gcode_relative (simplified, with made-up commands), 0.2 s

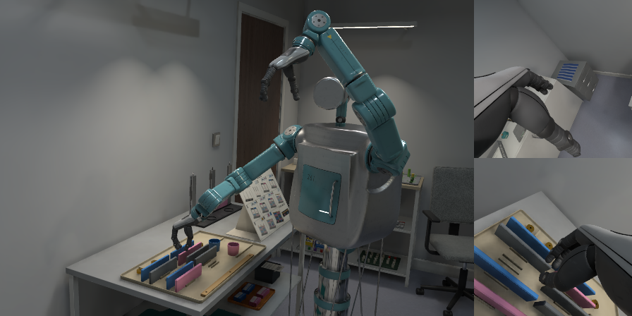R 557 -256 117, 0 -1 -100, 52 -86 1, 19, tips 15 30 124, 21 64 125, 4 64 125. L 478 184 705, 0 0 -100, -100 0 0, 96, tips 15 12 123, 21 -106 124, 4 -106 125. Base. Camera 1225 1107 750, -54 -82 -18, -84 55 4

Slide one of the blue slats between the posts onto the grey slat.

T1 G91 G1 X19.3 Y30.0 Z-13.6 A0.7 B0.2 C-0.8 S18.8
